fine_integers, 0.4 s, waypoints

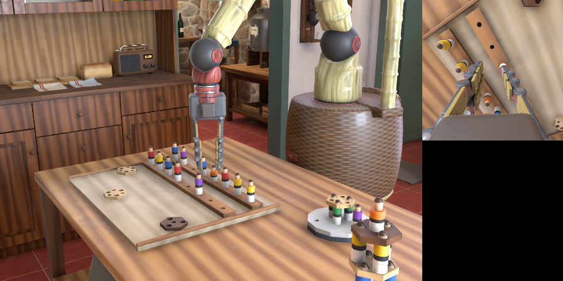R 597 290 120, -1 1 -100, 97 -25 -1, 34. Base. Camera 982 1478 537, -30 -91 -28, -95 32 -2
59673,29012,12010,-24765,-19145,-21,3434,0,0,0

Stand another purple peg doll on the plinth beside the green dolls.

61819,26579,11453,-24869,-19107,-58,3435,20,9,0
